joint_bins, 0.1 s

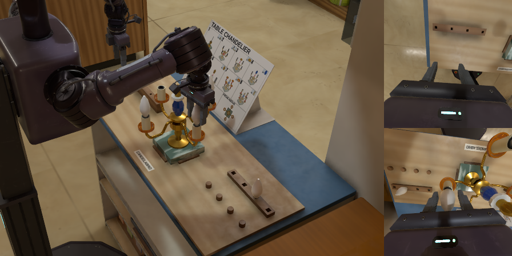R joints 123 26 -128 105 -61 23 -26, 474 -125 1035, 0 0 -100, -20 98 0, 48. L joints 130 69 -138 112 -76 9 -51, 420 364 1010, 0 0 -100, 1 -100 0, 52. Torso joints 793. Base. Camera -199 -1228 2022, 40 67 -62, 86 -50 1

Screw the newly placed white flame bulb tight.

128 128 128 128 128 128 128 19 128 128 128 128 128 128 128 120 128 128 128 128
